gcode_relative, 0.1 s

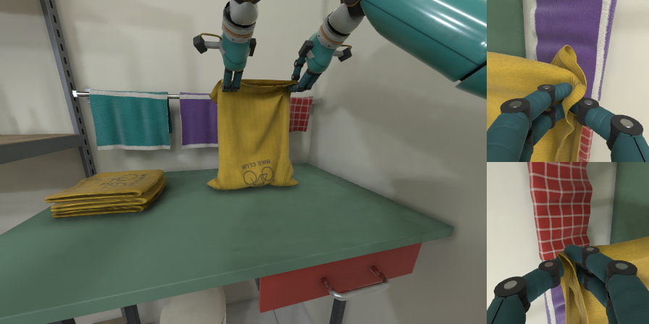R 705 -261 1183, 88 5 -47, -46 -3 -88, 0, tips 0 -5 145, 12 4 147, -12 6 147. L 695 -61 1176, 88 5 -47, 47 3 88, 0, tips 0 7 146, 12 -4 148, -12 -3 147. Base. Head -10 15. Camera 200 -16 1086, 95 -17 -26, -17 -98 0

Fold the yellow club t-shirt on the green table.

T1 G91 G1 X2.1 Y-0.6 Z0.0
T2 G91 G1 X2.3 Y-0.4 Z-0.2
M100 (base) -2.3 1.0 0.0
